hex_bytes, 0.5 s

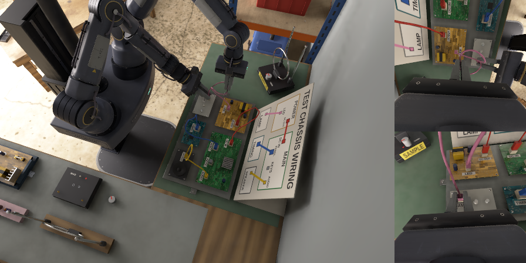R 21 983 665, 71 66 -24, -32 0 -95, 13. L 99 863 623, -6 98 -20, -95 1 32, 2. Base. Camera 1029, -2 90 44, 100 3 0

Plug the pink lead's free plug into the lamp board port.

8778007A07FD82980EFFF7F87EF809800800800FFF800800800
